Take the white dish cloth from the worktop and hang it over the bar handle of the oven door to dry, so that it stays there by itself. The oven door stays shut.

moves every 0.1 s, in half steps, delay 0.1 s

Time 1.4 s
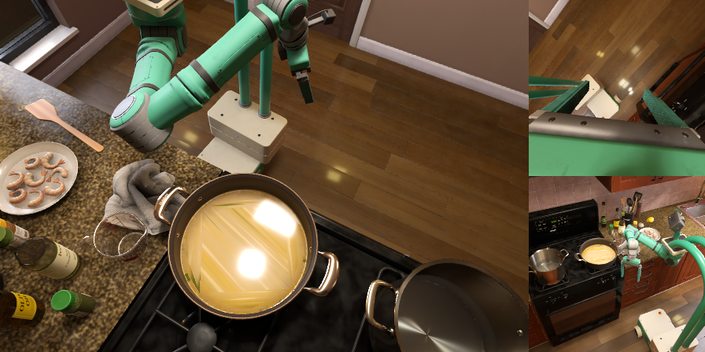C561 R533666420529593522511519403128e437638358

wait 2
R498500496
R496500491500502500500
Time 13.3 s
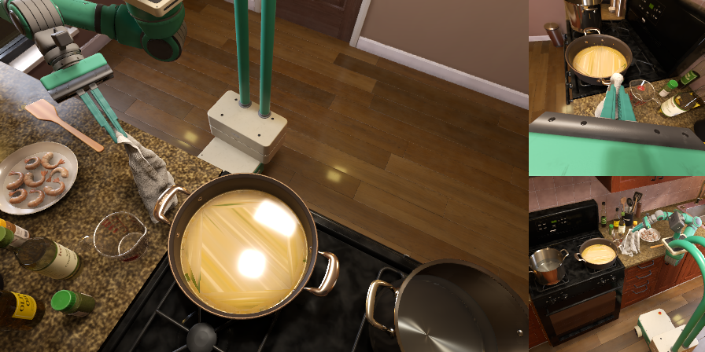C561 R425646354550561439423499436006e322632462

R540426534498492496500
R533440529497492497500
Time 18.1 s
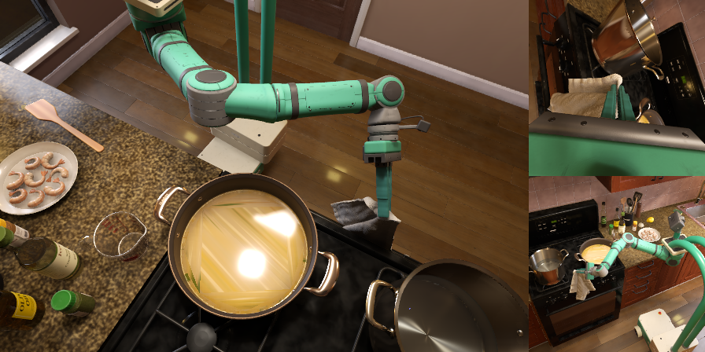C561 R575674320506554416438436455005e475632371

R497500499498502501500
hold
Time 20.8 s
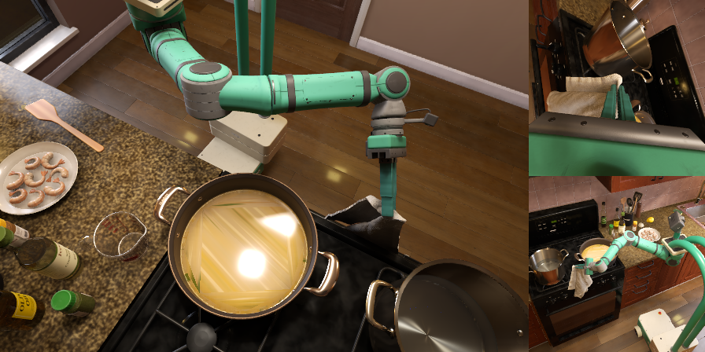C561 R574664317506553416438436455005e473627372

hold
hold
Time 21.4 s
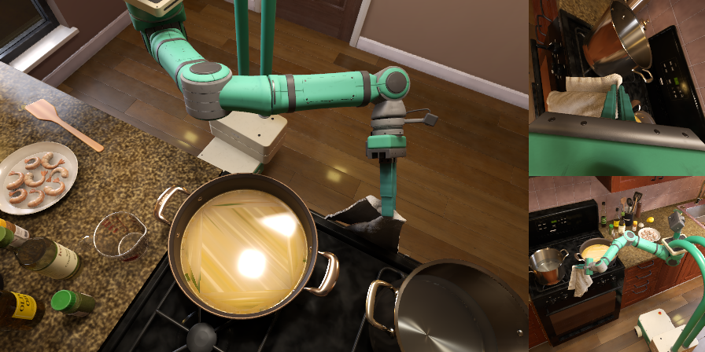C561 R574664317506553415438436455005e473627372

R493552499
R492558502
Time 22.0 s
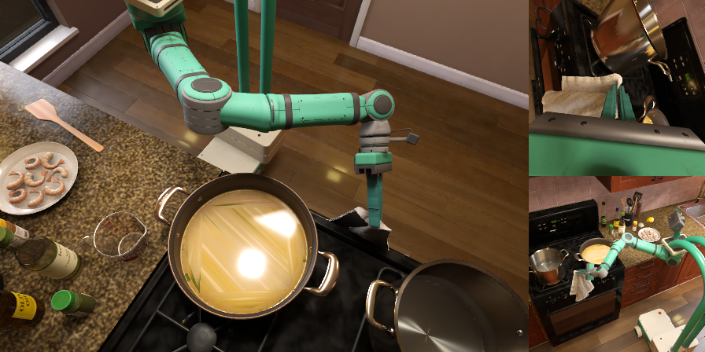C561 R572683317506553415438436456005e472635369

R501560506
R503556507
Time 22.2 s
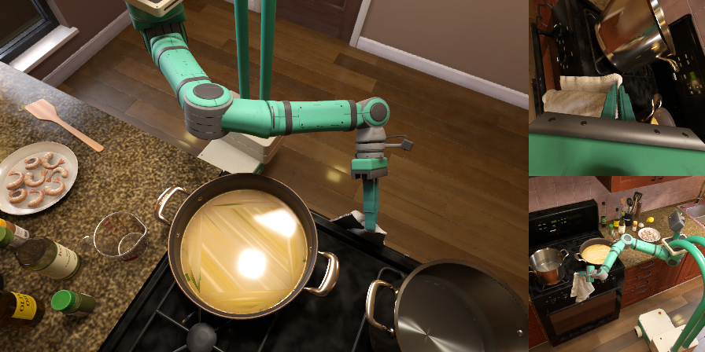C561 R572689317506553415438436456005e472639368

R503546505
R502530504
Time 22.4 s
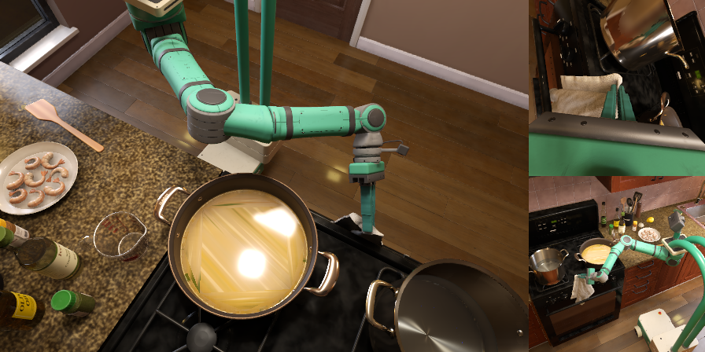C561 R572696318505553415438436456005e473642367

R502516504
hold
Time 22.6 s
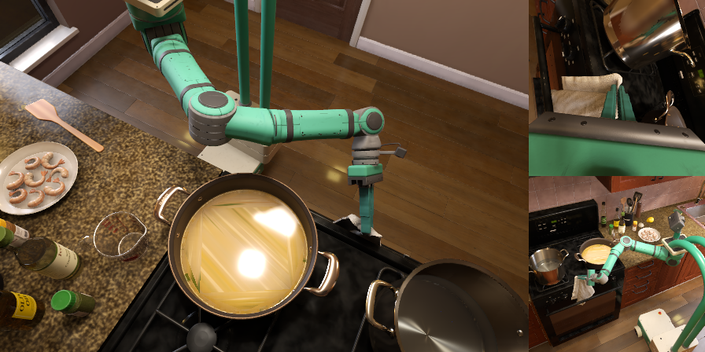C561 R572698318506553415438436456005e473644367

hold
hold
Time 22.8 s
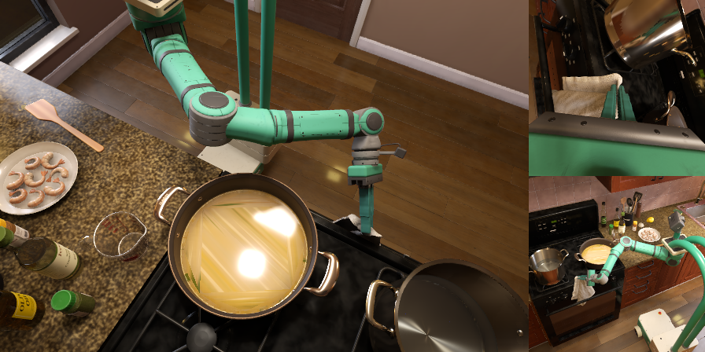C561 R572699318506553415438436455005e474645367

hold
hold
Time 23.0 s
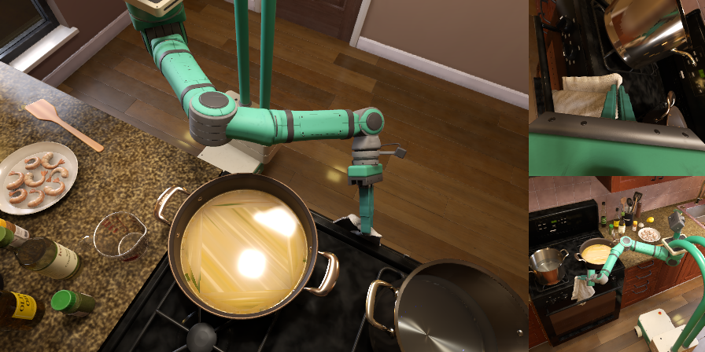C561 R572699318506553415438436455005e474645367

hold
hold
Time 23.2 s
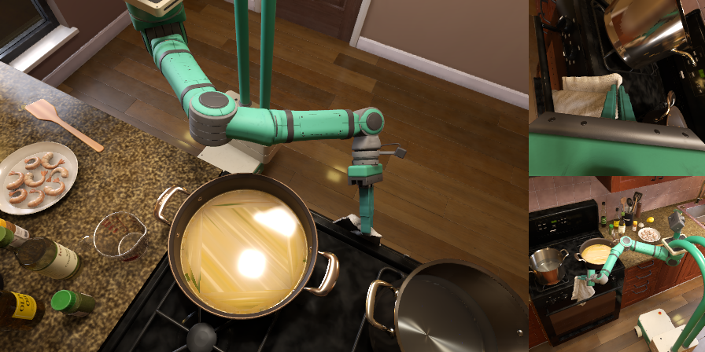C561 R572699318506553415438436455005e474645367

hold
R505512511
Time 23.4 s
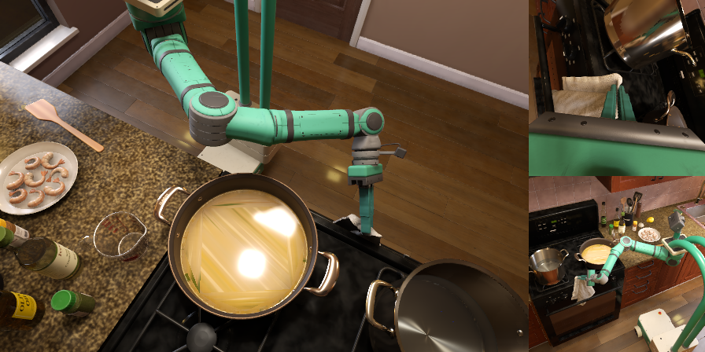C561 R572699318506553415438436455005e474644367

R512528525
R519540535
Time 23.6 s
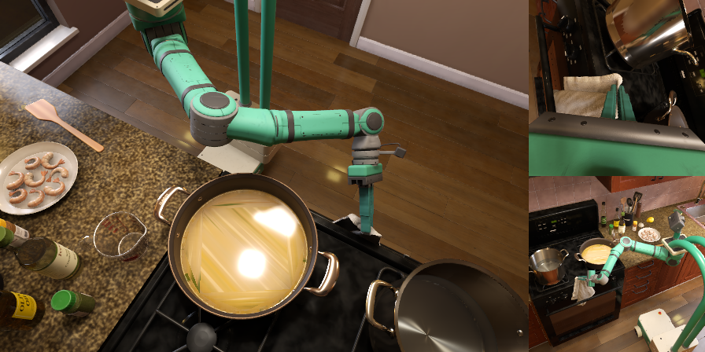C561 R573700320506553416438436455005e474645367

R519548537
R519556535
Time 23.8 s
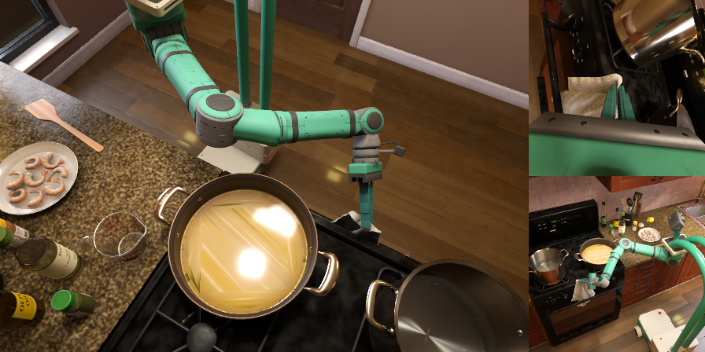C561 R575705324506553415438436456005e477647368

R515560528
R513564523
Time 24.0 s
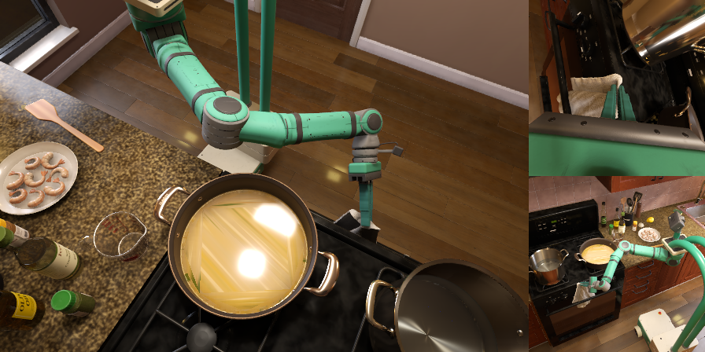C561 R577711328505553415438436456005e480651369

R510562522
R514556531499500503500
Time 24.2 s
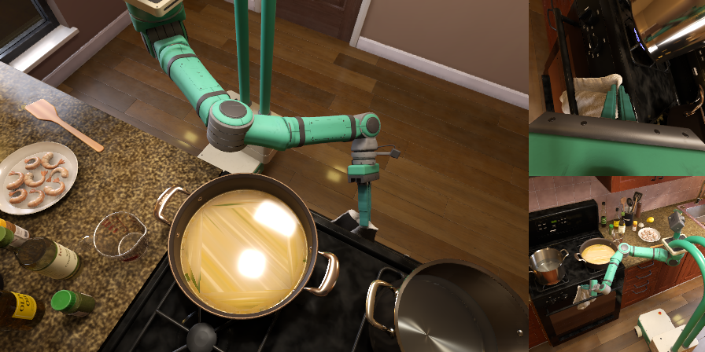C561 R579718330505553415438436456005e482655370

R521546541
R528530551501500502500
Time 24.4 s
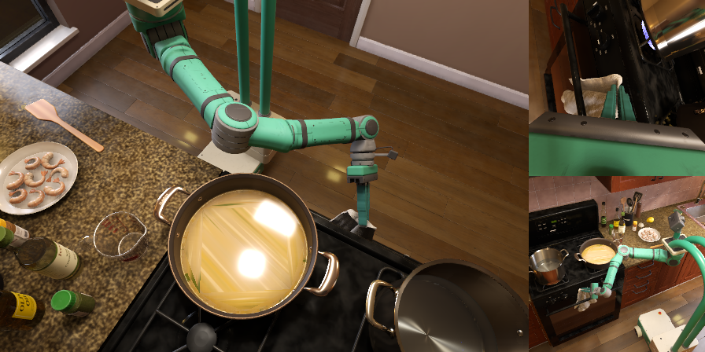C561 R580724334505553415438435456005e485659372

R530518556
R532516560502500504500
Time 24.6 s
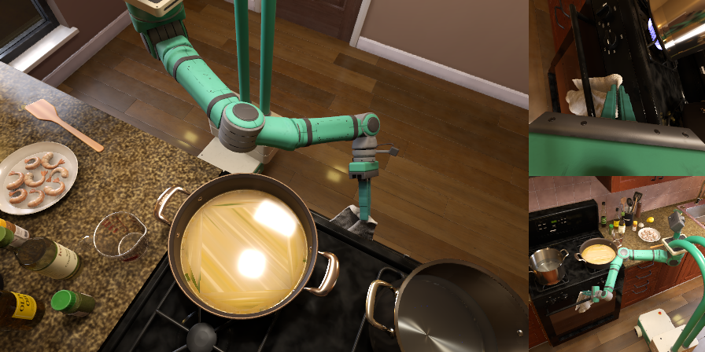C561 R584727339505554416438435455005e489662374

R531520558502500504500
R530528555502500504500
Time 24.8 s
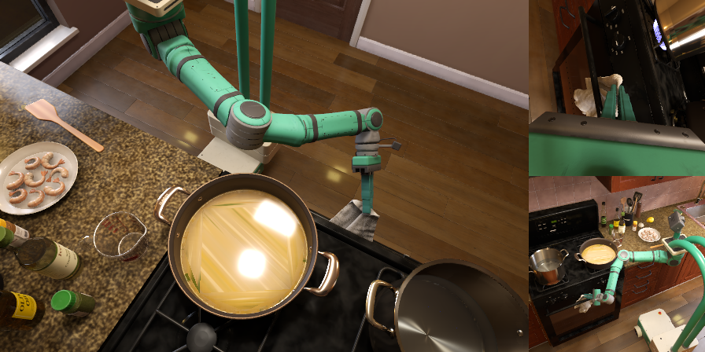C561 R587729346505554416439435454005e493663378

R524540548
R523548545503500503500
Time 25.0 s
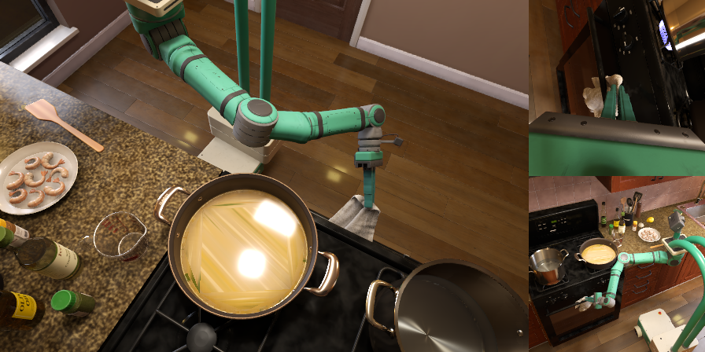C561 R590733352504555417440435454005e498665381

R520552539
R519556535502498504500
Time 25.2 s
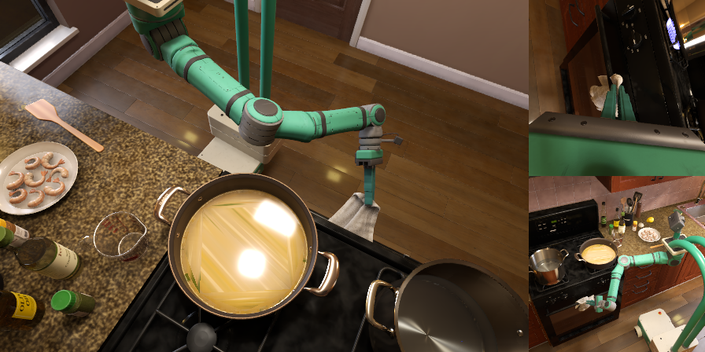C561 R592738356503556417440435453005e501669384

R517560532502498504500
R514562526
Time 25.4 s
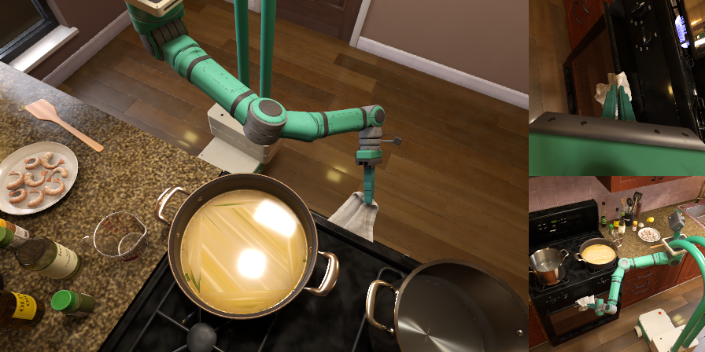C561 R594744360503557418441435453005e504673388

R511564524503498503500
R508566516503498503500
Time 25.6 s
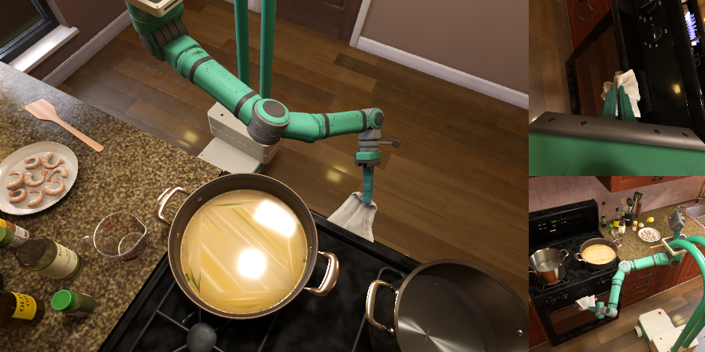C561 R596751363503557418441435452005e507677391

R504568509503500503500
R500568500503500503500
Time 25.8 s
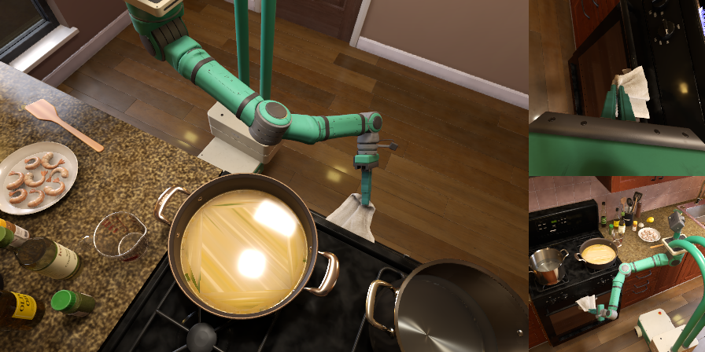C561 R597758364503559419442435451005e508681393

R494568492503498503500
R489566481503498503500
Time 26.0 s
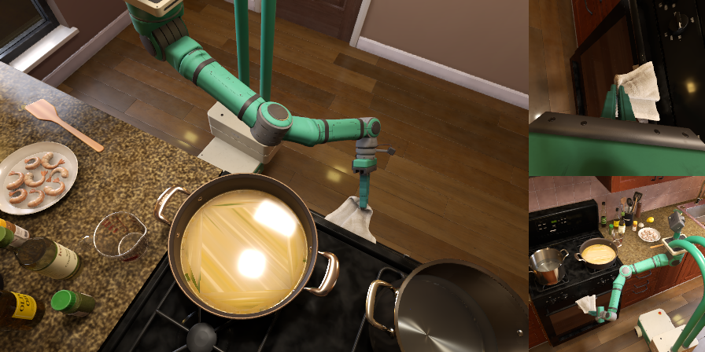C561 R596766364502560420443435450005e509685396

R486562475
R486558474502498504500
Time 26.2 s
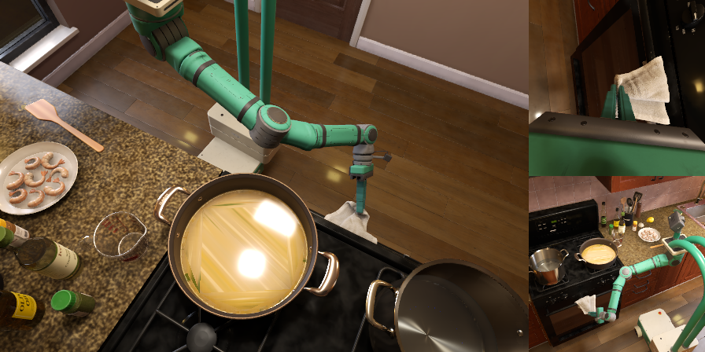C561 R595773361502561421443435449005e508689396

R486552475502498504500
R489542481
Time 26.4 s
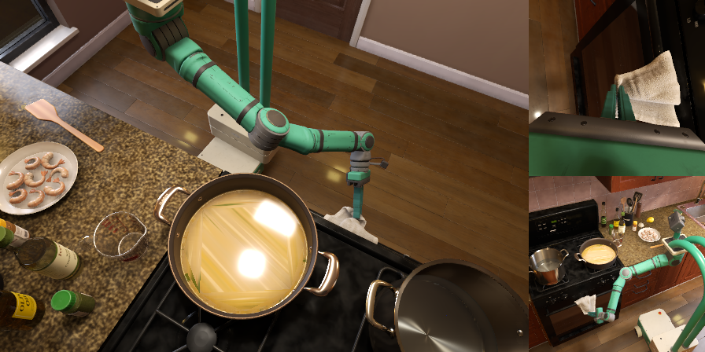C561 R594779359501561421444435449005e507693396

R491528486
R495514494
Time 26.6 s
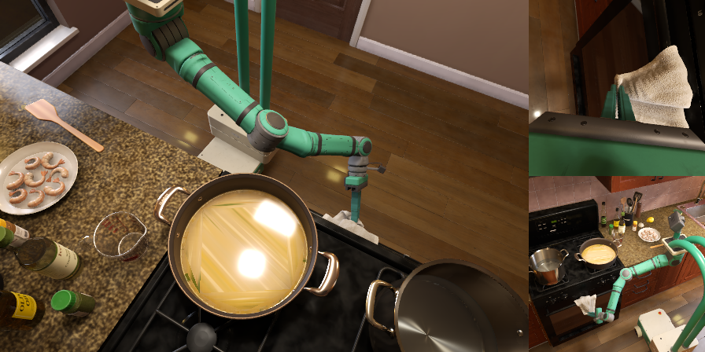C561 R593783357501561421444435448005e507696397

hold
hold
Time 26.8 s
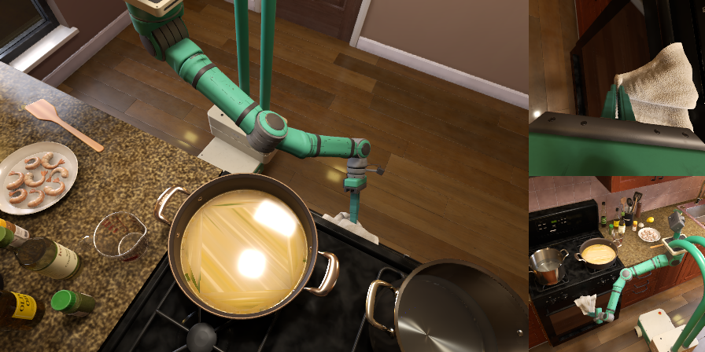C561 R592785356501561421444435448005e506697397

hold
R500498500501500502500
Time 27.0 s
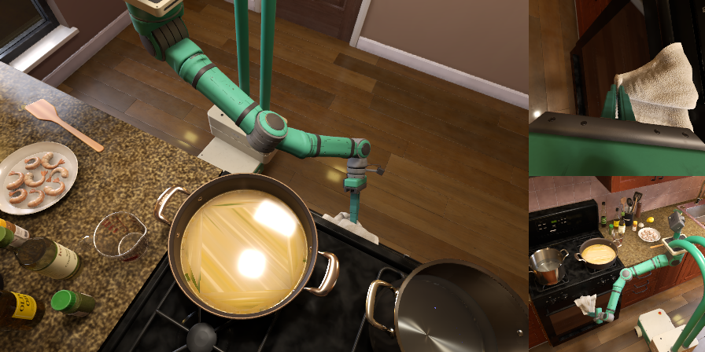C561 R592785356501561421444435448005e506697397

hold
hold
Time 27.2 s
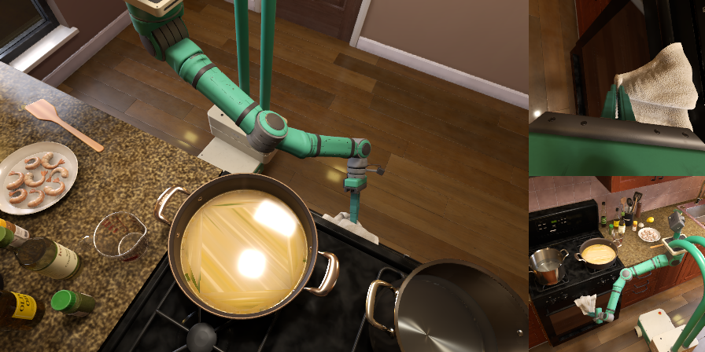C561 R592784356501562421444435448005e506697397

hold
R500500500500498500540
R500500500500498500540
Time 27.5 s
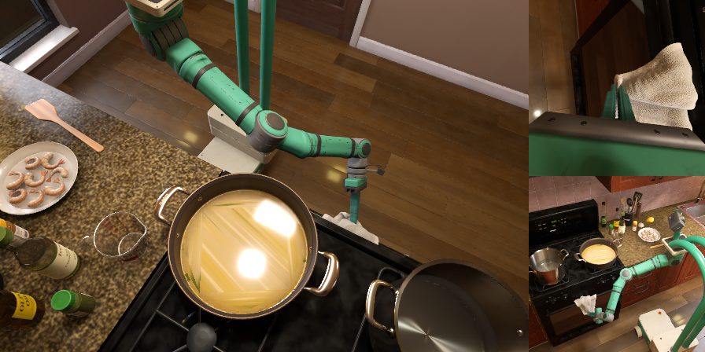C561 R592784356501562421444435448005e507696397

R499500498501500502532
hold
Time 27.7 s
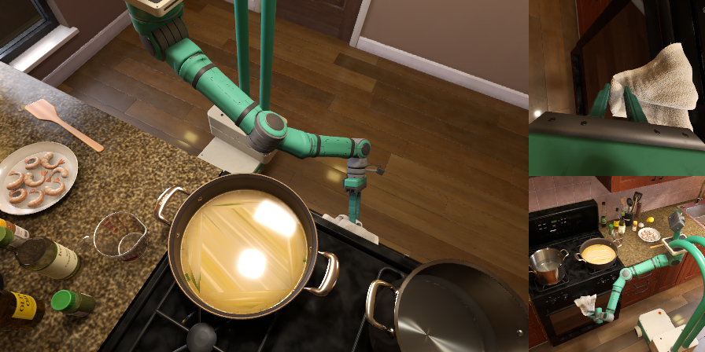C561 R592784356502562421445435448046e506696396

R501494511500500500500
R504484527
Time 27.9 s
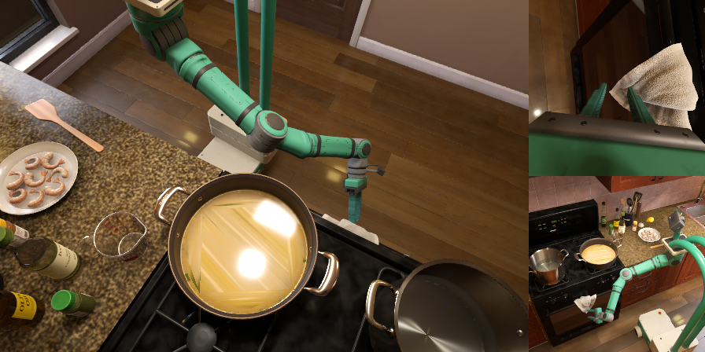C561 R592784356501562422445435448050e506696397

R508472547
R511464566
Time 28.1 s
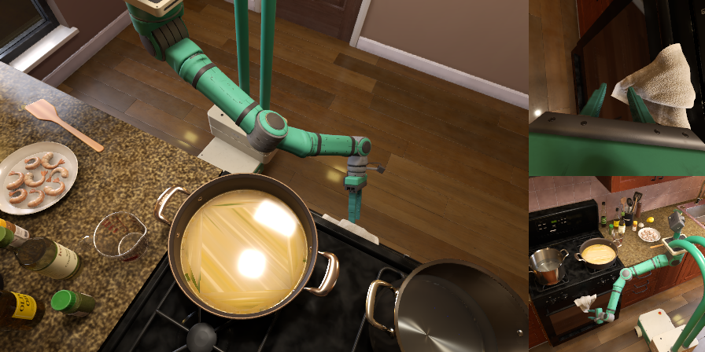C561 R593783359501562422445435448050e507696397

R513460571
R513462567
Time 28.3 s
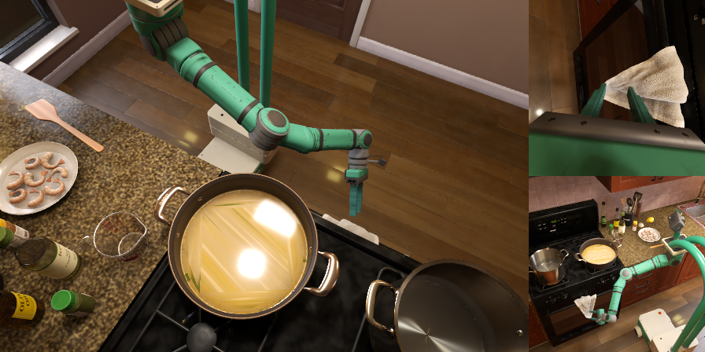C561 R594779366502562422445435448050e508694398

R509470553
R504480538
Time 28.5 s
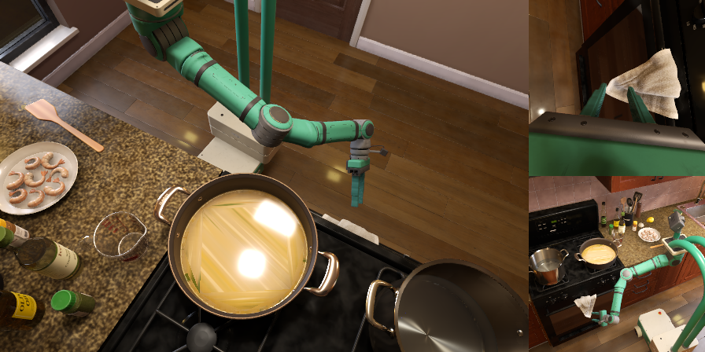C561 R595775373502562422445435448050e510692400

R504488522
R502494508
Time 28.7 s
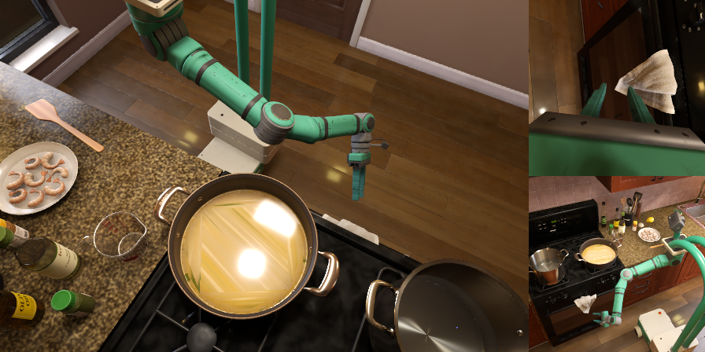C561 R596773377502562422445435448050e512691401

hold
hold
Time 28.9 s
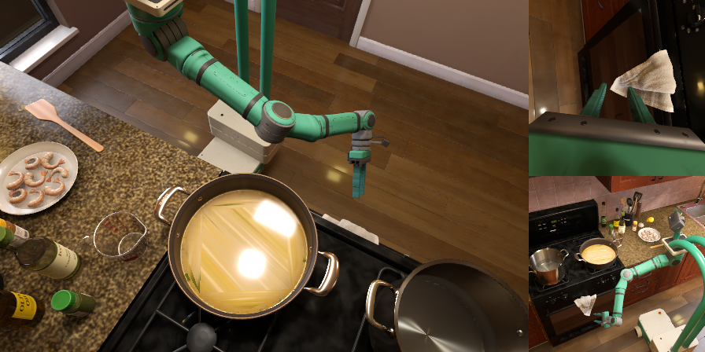C561 R596772378501562422445435448050e512690401

hold
hold
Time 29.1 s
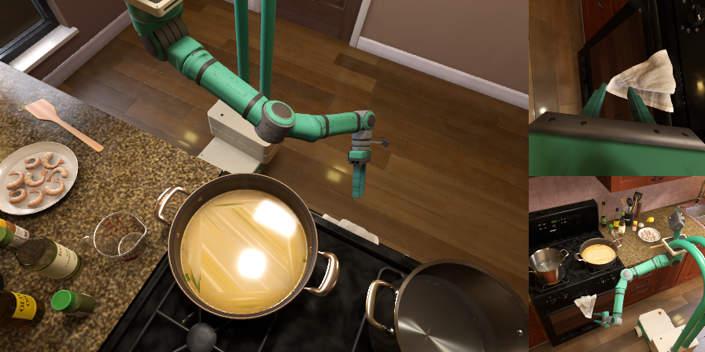C561 R596772378501562422445435448050e512690401

hold
hold
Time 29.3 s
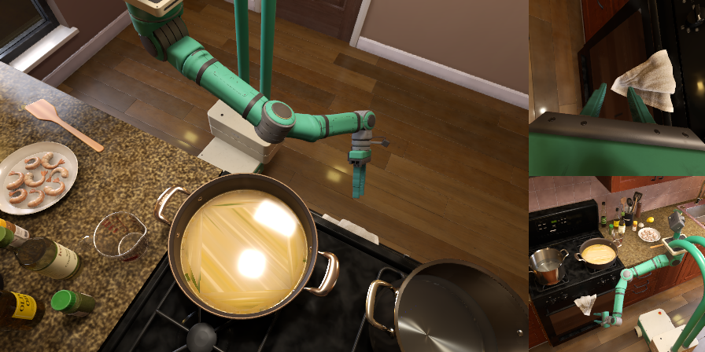C561 R596772378501562422445435448050e512690401

hold
hold
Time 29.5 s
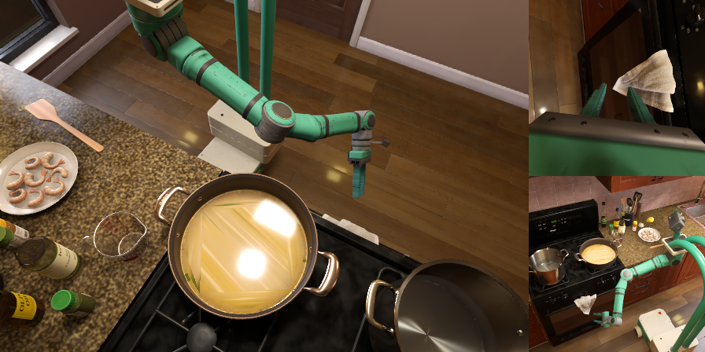C561 R596772378501562422445435448050e512690401

hold
hold
